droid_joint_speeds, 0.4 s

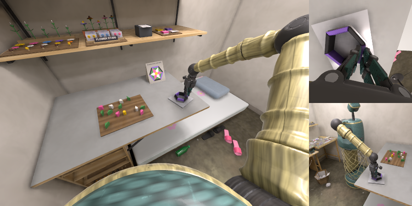R joints 128 38 19 91 -52 -50 16, 798 -434 66, 2 1 -100, 4 -100 -1, 9. Torso joints 581. Base. Head -10 44. Camera 131 -15 653, 71 -13 -70, -18 -98 0

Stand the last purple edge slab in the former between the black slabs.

[0.00, 0.00, 0.00, 0.00, 0.00, 0.00, 0.00, 0.78, 0.000, 0.000, 0.000, 0.000, 0.00, 0.00]
